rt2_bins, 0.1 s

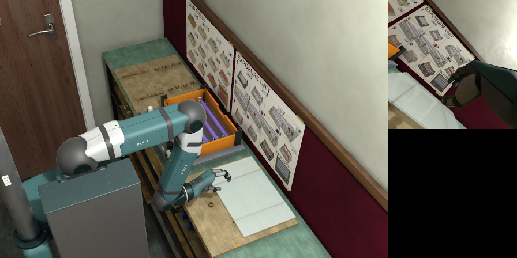R 76 -475 939, -2 -78 -62, 3 -62 78, 37, tips 15 20 125, 23 72 125, 6 72 125. Base. Camera -874 69 2225, 67 -30 -68, -41 -91 0

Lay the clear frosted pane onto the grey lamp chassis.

0 125 128 118 128 127 127 176 128 129 128 128 128 128 128 128 128 128 128 128
